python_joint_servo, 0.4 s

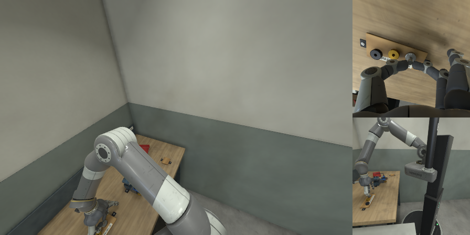R joints -26 52 24 105 -42 36 96, 423 382 49, -3 3 -100, 83 -56 -4, 8, tips 0 -19 158, 30 97 176, 0 12 161, -30 95 176. Torso joints 899. Base. Camera 18 115 937, 73 -39 -56, -47 -88 0
arm.servo_j([-0.455, 0.906, 0.415, 1.827, -0.735, 0.620, 1.672])
arm.gripper.move(0.008)
arm.move_thumb(0.000, -0.019, 0.158)
arm.move_index(0.030, 0.097, 0.176)
arm.move_middle(0.000, 0.012, 0.161)
arm.move_ring(-0.030, 0.095, 0.176)
torso.move(0.899)
base.move(0.000, 0.000, 0.000)

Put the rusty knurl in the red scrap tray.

arm.gripper.move(0.040)
arm.move_thumb(0.000, -0.034, 0.158)
arm.move_index(0.030, 0.120, 0.161)
arm.move_middle(0.000, 0.030, 0.160)
arm.move_ring(-0.030, 0.116, 0.164)
